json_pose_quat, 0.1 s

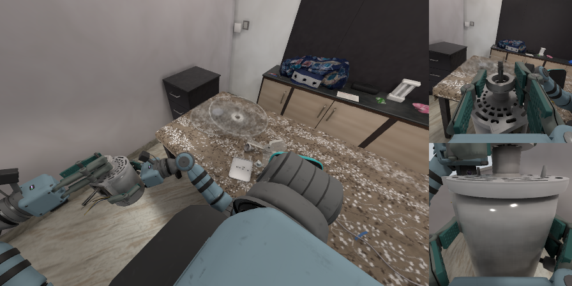R 452 -17 268, 53 83 -14, 81 -55 -19, 111. L 472 -23 367, 6 -100 -6, -98 -7 20, 45. Camera 74 -60 701, 43 -51 -74, -76 -65 0
{"right": {"position": [0.452, -0.017, 0.268], "rotation": [0.370, -0.696, -0.295, -0.541], "gripper": 0.111}, "left": {"position": [0.472, -0.023, 0.367], "rotation": [0.517, 0.576, -0.446, 0.448], "gripper": 0.045}}

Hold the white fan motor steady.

{"right": {"position": [0.451, -0.017, 0.271], "rotation": [0.369, -0.695, -0.296, -0.542], "gripper": 0.101}, "left": {"position": [0.469, -0.023, 0.361], "rotation": [0.517, 0.576, -0.447, 0.449], "gripper": 0.037}}
